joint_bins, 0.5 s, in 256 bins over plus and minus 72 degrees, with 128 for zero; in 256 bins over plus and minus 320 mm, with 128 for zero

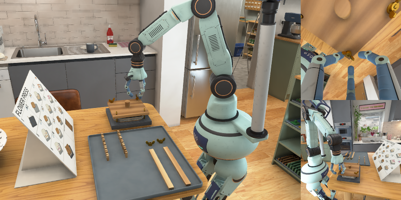R joints 26 8 116 4 50 50, 355 -175 1040, -1 0 -100, 20 -98 0, 42, tips 0 -28 146, 26 15 147, -26 15 147. Torso joints 287. Base. Camera 654 996 1545, -27 -87 -40, -96 29 2

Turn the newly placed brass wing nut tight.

132 135 117 128 132 124 79 128 128 128 128 128 128 128 128 128 128 128 128 128
